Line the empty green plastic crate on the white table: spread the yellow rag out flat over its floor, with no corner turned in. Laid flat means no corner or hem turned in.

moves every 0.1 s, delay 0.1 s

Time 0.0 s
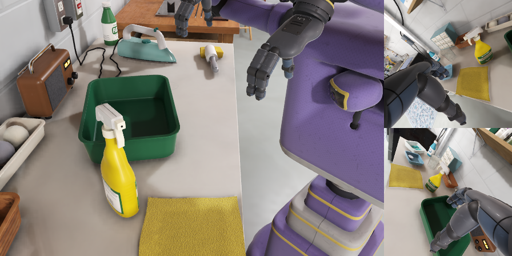C536 R501566459500600500428500430082t517489604i526592607m507592607e521569534 L536565380500600500572500569083t517511604i526408607m507408607e612537349

R502499500 L502499500
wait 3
Re498502498 Le499502500
hold
Re496504496
hold
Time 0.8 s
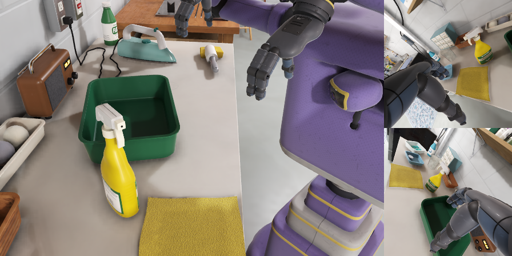C536 R501566459500600500428500430082t517489604i526592607m507592607e520570533 L536565380500600500572500569083t517511604i526408607m507408607e612537349

Re496503495
R502499501
Re494508492
Re492512490
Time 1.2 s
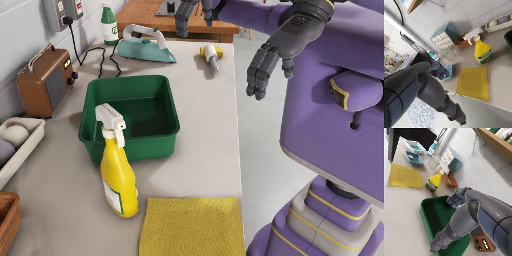C536 R501566459500600500428500430082t517489604i526592607m507592607e518573531 L536565380500600500572500569083t517511604i526408607m507408607e612537349

R501498500e490513486
R502502494500499500500t500510501i500489500m500489500e494506491 L506497496e505496497
R502510480500496500500t500511501i500488500m500488500e501491502 L516494489e516487490
R503518468500493500500t500513501i500489500m500489500 L528493481
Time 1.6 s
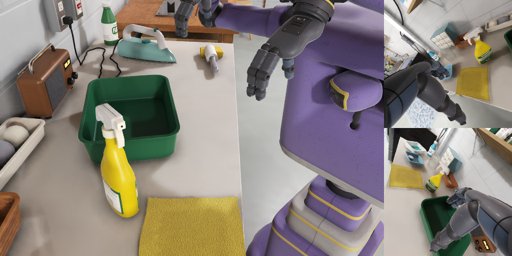C536 R501567457500600500430500429076t517494605i526586607m507586607e516574528 L538565379500600500572500569083t517511604i526408607m507408607e616535347

R504524460500491500500t500512500i500489500m500489500e486510478 L536495475
R503527455500490500500t500504500i500498500m500499500 L538497472
R502529454500490500500t500513500i500491499m500495500 L538498471
R503529456500490501500t500502500i500499500m500499500 L537498474
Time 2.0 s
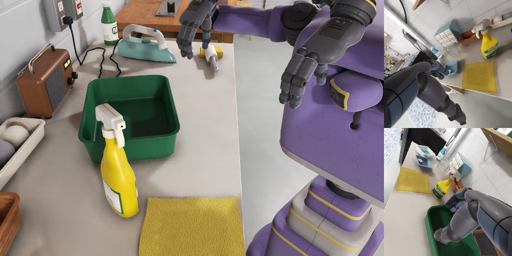C536 R502578439501600500440501420055t517506606i526577607m507577607e509581515 L552563368500600500572500569083t517511604i526408607m507408607e630534334

R504529457499490501500t501513499i500490499m500495499 L532498478
R503530456499490500500t500498500i500497500m500497500 L523499485
R502531456500490500500t500506500i500494500m500497500 L512499493
R502531457500491500500t499495500i500500501m500500501
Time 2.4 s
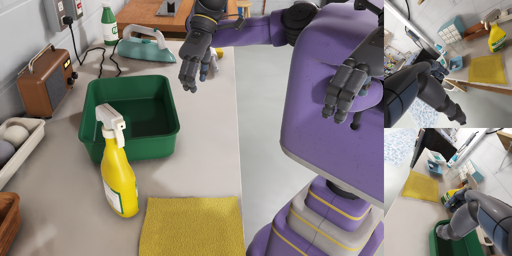C536 R502592420500600500453500412042t517513606i526571606m507571606e506592500 L564563360500600500572500569083t517511604i526408607m507408607e639536328

R502531458499491500500t500496500i500501500m500501500
R503532458499491501500 L501499501
R503532458500491501500e506523466
R503532459500491500500t500499500
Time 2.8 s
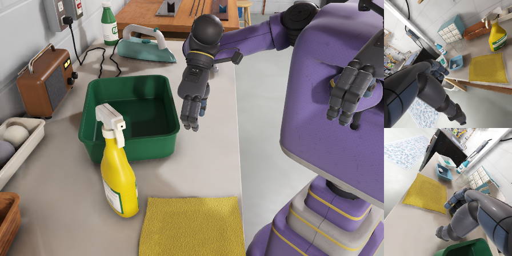C536 R503606401500600500465500406046t517510606i526571607m507571607e507601486 L564563360500600500572500569083t517511604i526408607m507408607e639536328

R502532459499491500500
R502533459499491501500
R502534459499491501500
R502533461499491500500
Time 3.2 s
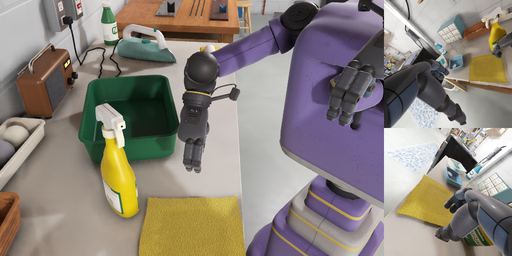C536 R504621382500600500479500402047t517509606i526572606m507572606e511607472 L564563360500600500572500569083t517511604i526408607m507408607e639536328

R502532464498492500500
R502529469498493501500
R502524475498494501500
R501515483
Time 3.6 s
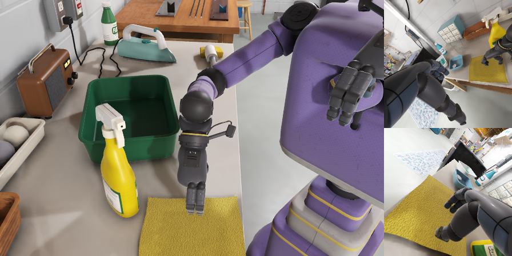C536 R504635367500600499491499400047t517509606i526572606m507572606e516611461 L564563359500600500572500569083t517511604i526408607m507408607e639536328

R501506493499499500500
hold
hold
hold
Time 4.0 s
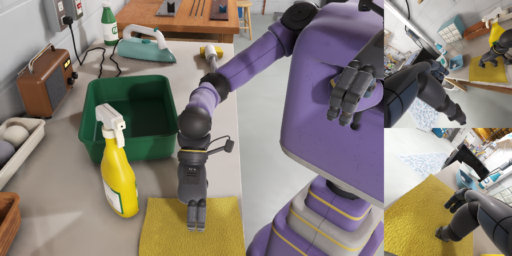C536 R504639364500600498493498400047t517509606i526572606m507572606e517611460 L564563360500600500572500569083t517511604i526408607m507408607e639536328

hold
R502498501
R502497501 L502498501
hold
hold
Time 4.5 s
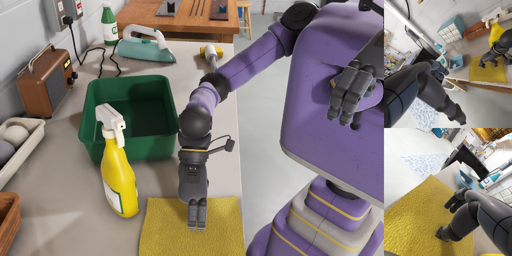C536 R504638364500600497492497400047t517509606i526572606m507572606e517611460 L564563360500600500572500569083t517511604i526408607m507408607e639536328

hold
R501499501
R501501501
R501504500
R501505500
R502505500
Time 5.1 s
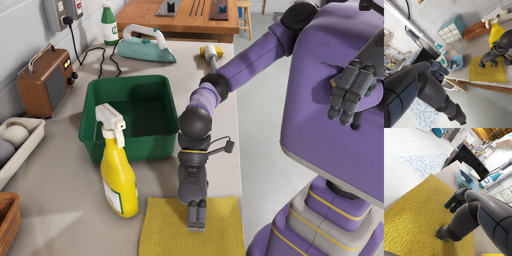C536 R504640364500600497492497400047t517509606i526572606m507572606e517612460 L564563360500600500572500569083t517511604i526408607m507408607e639536328

R502504501
R502504501
R501504500
R501504500
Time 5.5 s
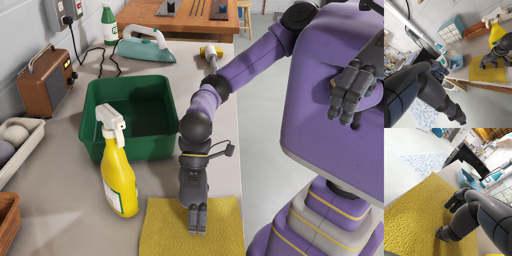C536 R505642364500600497492497400047t517509606i526572606m507572606e518613460 L564563360500600500572500569083t517511604i526408607m507408607e639536328

R501504500
R501505501
R501498501
hold
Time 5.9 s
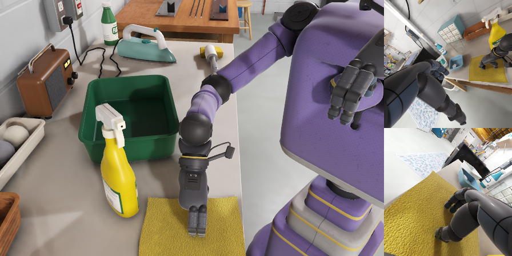C536 R505643364500600498492498400047t517508606i526572606m507572606e518613460 L564563360500600500572500569083t517511604i526408607m507408607e639536328

Rt500501500
hold
hold
hold
R503499505500508500500
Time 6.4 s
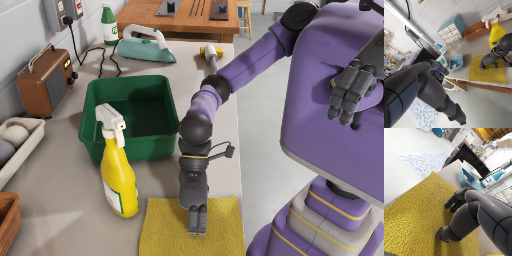C536 R505643364500600498492498400047t517509606i526572606m507572606e518613460 L564563360500600500572500569083t517511604i526408607m507408607e639536328

R505499508500516500500
R506499509500519500500t501501500
R506499510500519500500t501500500
R506500510500519500500
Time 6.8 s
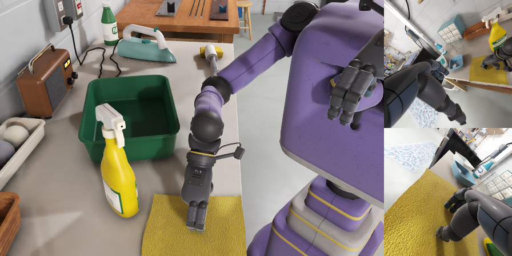C536 R506643368499600498467498406045t516510605i526572606m507572606e519616463 L564563360500600500572500569083t517511604i526408607m507408607e639536328

R505499509500519500500
R506499509500519500500t501499500
R506499508500518500500t501498500
R504499505500511500500
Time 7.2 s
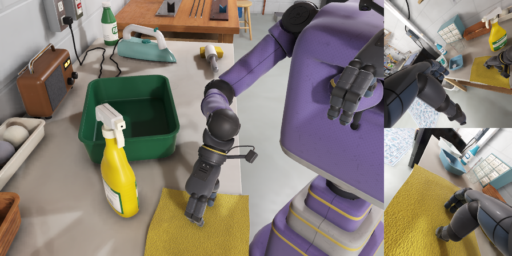C536 R508643371499600498442498419045t517510605i526572606m507572606e522620464 L564563360500600500572500569083t517511604i526408607m507408607e639536328

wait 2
Rt500498500
R501499501
R501500501
hold
R501500501
hold
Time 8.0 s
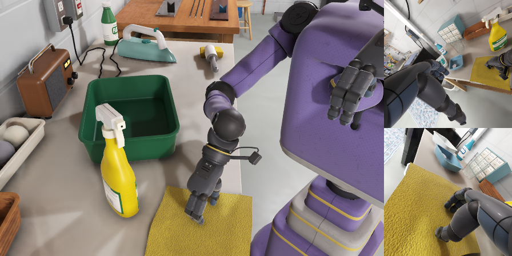C536 R509643372499600498439498420046t517509605i526572606m507572606e522620464 L564563360500600500572500569083t517511604i526408607m507408607e639536328

hold
R501489501t500493500i500504500m500504500
R500480502500498501500t500492500
R496483504500492501500t500495500
R493493506500486500500t499500500
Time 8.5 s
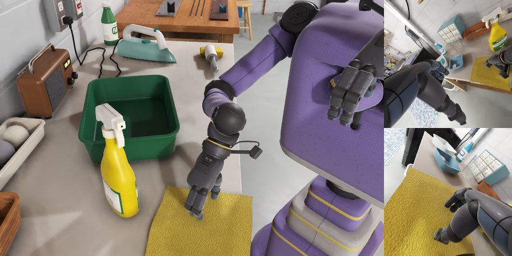C536 R508638372498600499444498417056t517503605i526575606m507575606e520618465 L564563359500600500572500569083t517511604i526408607m507408607e639536328

R491498507499483500500t500502500
R491499507499482500500
R491499506500482500500
R492499506500482500500
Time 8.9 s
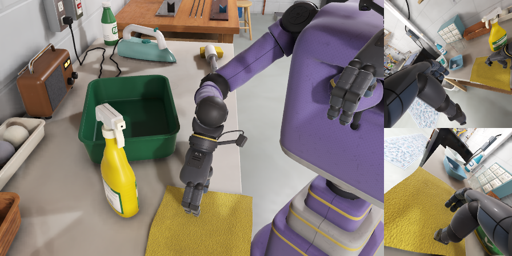C536 R504638375499600498467498405055t517504605i526575606m507575606e517615470 L564563360500600500572500569083t517511604i526408607m507408607e639536328

R492499506500483500500
R491499507500483500500
R491499507500483500500
R492499507499482500500
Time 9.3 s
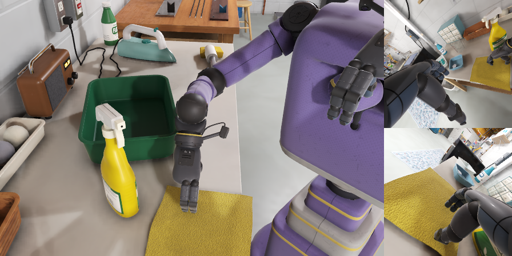C536 R500638378500600498493498400055t517505605i526575606m507575606e514612472 L564563360500600500572500569083t517511604i526408607m507408607e639536328

R492500506500482500500
R491500506500483501500
R492500506500483501500
R492499507500482500500
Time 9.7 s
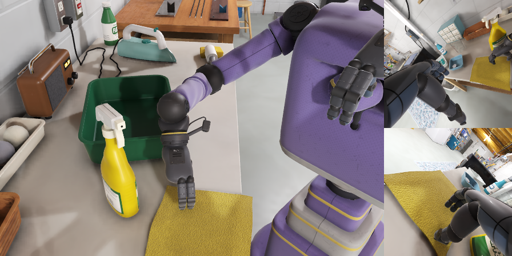C536 R495638380500600497519497402055t517505605i526575606m507575606e513610471 L564563360500600500572500569083t517511604i526408607m507408607e639536328

R492499507500482500500
R491500507500482500500
R492500506500483501500
R492499506500483501500
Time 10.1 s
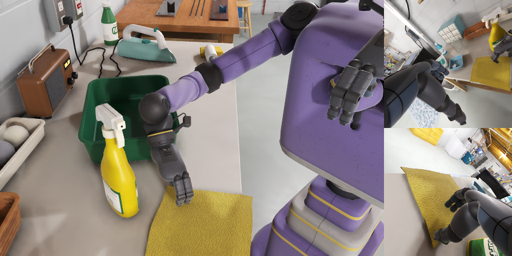C536 R491639383501600497545497411055t517505605i526575606m507575606e512606467 L564563360500600500572500569083t517511604i526408607m507408607e639536328

R493500506500485500500
R495499505500488500500
hold
R500499501500498500500
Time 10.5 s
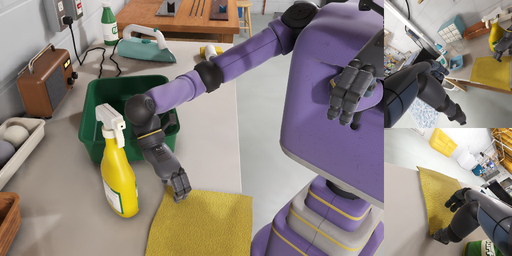C536 R489639384502600497560497420055t517505605i526575606m507575606e511604463 L564563360500600500572500569083t517511604i526408607m507408607e639536328

hold
hold
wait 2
R503499500
R504501500
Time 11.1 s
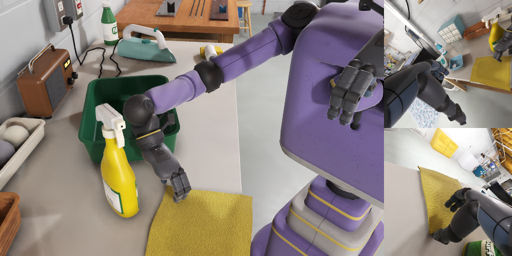C536 R489639384502600497560497420055t517505605i526575606m507575606e511604463 L564563360500600500572500569083t517511604i526408607m507408607e639536328

R505502500501501501500
R506502500
R505503500
R503504500
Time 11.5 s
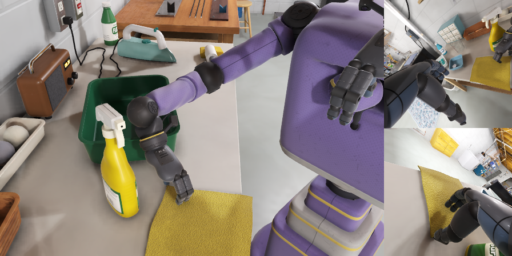C536 R491641384501600498559498419055t517505605i526575606m507575606e512605463 L564563360500600500572500569083t517511604i526408607m507408607e639536328

R502504500
R502504500
R502504500
R501504501
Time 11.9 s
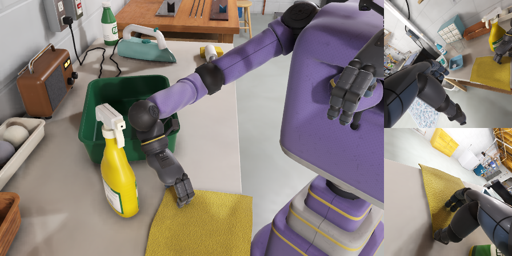C536 R491643384501600498559498419055t517504605i526575606m507575606e512606463 L564563360500600500572500569083t517511604i526408607m507408607e639536328

R501498501
hold
hold
Rt500501500
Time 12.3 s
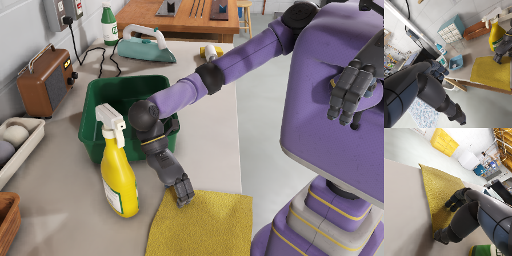C536 R491643384501600498559498420055t517505605i526575606m507575606e512606463 L564563360500600500572500569083t517511604i526408607m507408607e639536328

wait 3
R501500500t500506500i500495500m500495500
hold
Rt500506500i500495500m500495500
Rt500505500i500495500m500495500
Rt500504500i500495500m500495500
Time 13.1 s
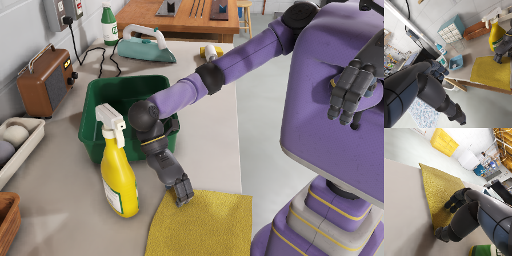C536 R491643384501600498559498419045t517510605i526571606m507571606e512606463 L564563360500600500572500569083t517511604i526408607m507408607e639536328

Rt500504500i500495500m500495500
Rt500504500i500495500m500495500
Rt500504500i500495500m500495500
Rt500504500i500495500m500495500
Rt500499500i500495500m500495500
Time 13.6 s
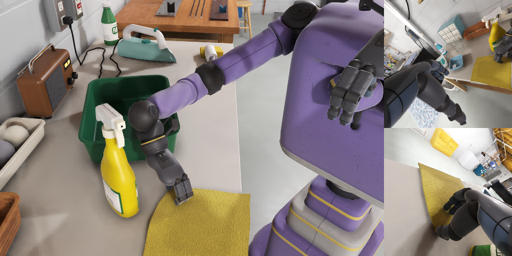C536 R491643384501600498559498420035t517514605i526565607m507565607e512606463 L564563360500600500572500569083t517511604i526408607m507408607e639536328

Ri500495500m500495500
Ri500495500m500495500
Ri500495500m500495500
Ri500495500m500495500
Ri500495500m500495500
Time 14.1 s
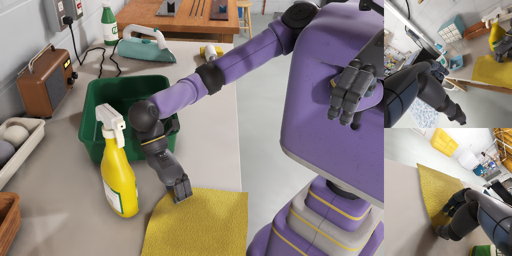C536 R491643384501600498559498420029t517513605i526558607m507558607e512606463 L564563360500600500572500569083t517511604i526408607m507408607e639536328

Ri500495500m500495500
Ri500495500m500495500
R501500502i500495500m500495500
Ri500495500m500495500
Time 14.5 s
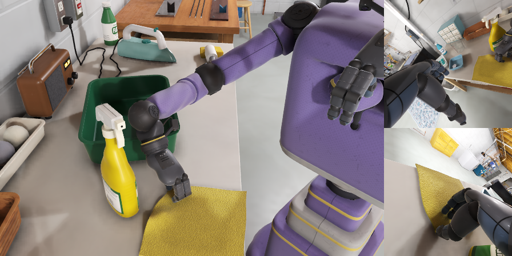C536 R491643384501600498559498420024t517513605i526552607m507552607e512606463 L564563360500600500572500569083t517511604i526408607m507408607e639536328

Ri500495500m500495500
Ri500494500m500494500
Ri500494500m500494500
Ri500494500m500494500
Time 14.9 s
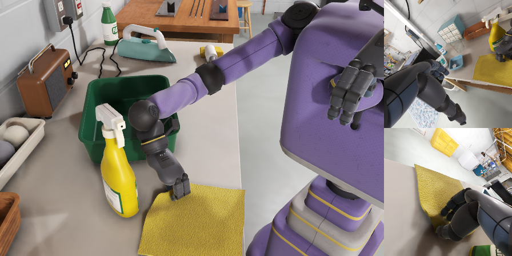C536 R491643384501600498559498420018t517513605i526546607m507546607e512606463 L564563360500600500572500569083t517511604i526408607m507408607e639536328

Rt500505500i500498500m500498500
Rt500511499i500497498m500498499
Rt501516498i500494496m500497498
Rt501516497i500491495m500495497
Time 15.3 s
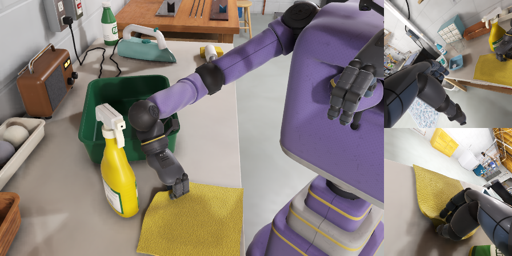C536 R491643384501600498559498420007t517519605i526542606m507542606e512606463 L564563360500600500572500569083t517511604i526408607m507408607e639536328

Rt501512498m500495499
Rt501511498i500492497
hold
Rt501513497i500491496m500495498
hold
Rt501514497
R502498500
R504488497
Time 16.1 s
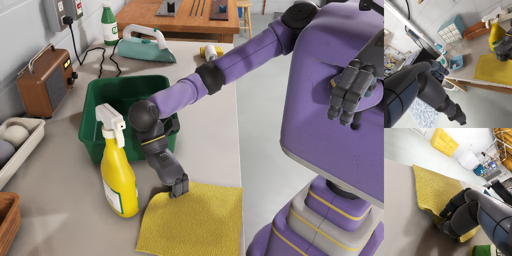C536 R491643384501600498559498419002t517522606i526540606m507540606e512606463 L564563360500600500572500569083t517511604i526408607m507408607e639536328

R506475493499500499500
R510464489
R513459487498500499500
R517458485498501499500
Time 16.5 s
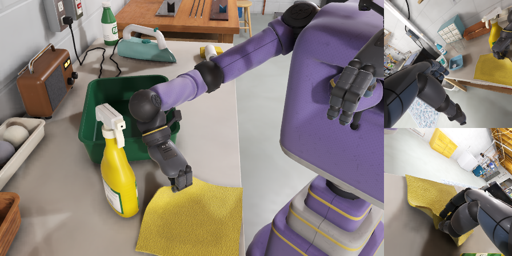C536 R494630379502600497559496420002t517522606i526540606m507540606e511602460 L564563360500600500572500569083t517511604i526408607m507408607e639536328

R519460483498501498500t501514496
R522460482498501498500
R523458483498502499500
R520454487498503499500
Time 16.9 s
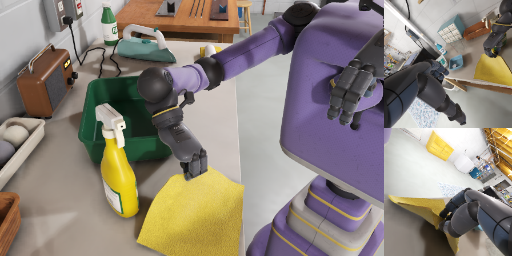C536 R503612372504600494557492418002t517522606i526540606m507540606e511596455 L564563360500600500572500569083t517511604i526408607m507408607e639536328

R517450493498504498500
R512448502497506498500
R507447510496508498500e492480506
R505447516496511498500
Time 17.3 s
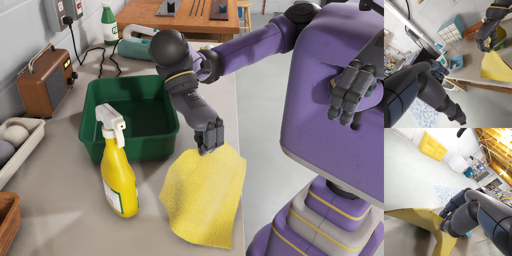C536 R508590371506599489550487414002t517523606i526540606m507540606e509589454 L564563359500600500572500569083t517511604i526408607m507408607e639536328

R505448520496514498500
R504451522497516498500
R501454524497517498500
R496461525498518499500
